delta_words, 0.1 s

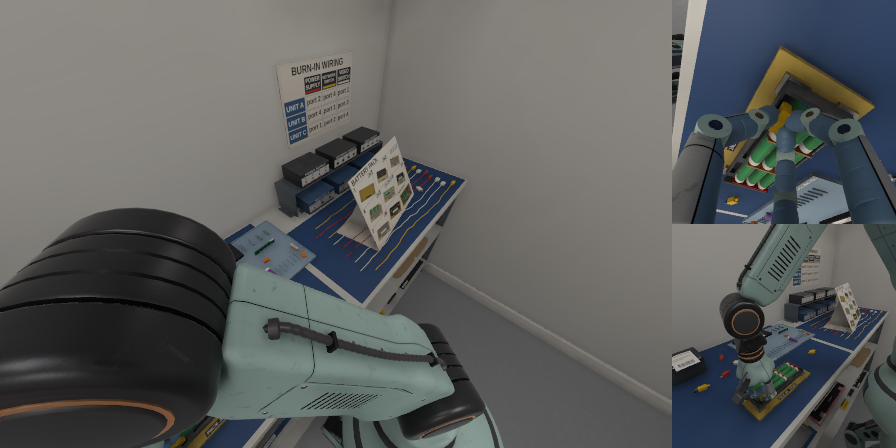R -327 627 9, 7 99 15, -76 -4 65, 5, tips 0 -14 146, 6 6 145, -7 6 144. Base. Camera 680, 0 70 71, 100 0 0

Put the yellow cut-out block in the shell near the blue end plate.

R right 1 down 6 tipaway 0 close 5t500513494i489491492m509492493 B500500500
